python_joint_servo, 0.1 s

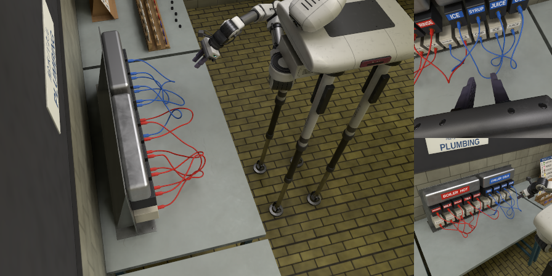R joints 107 103 -56 136 -80 71 38, 604 -160 313, 64 -2 -77, -1 -100 2, 30. Torso joints 663. Base. Camera 936 1148 1640, -17 -55 -82, -97 25 3
arm.servo_j([1.870, 1.795, -0.969, 2.369, -1.403, 1.245, 0.663])
arm.gripper.move(0.030)
torso.move(0.663)
base.move(0.000, 0.000, 0.000)

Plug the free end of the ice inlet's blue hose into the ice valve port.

arm.servo_j([1.943, 1.781, -0.916, 2.394, -1.338, 1.260, 0.621])
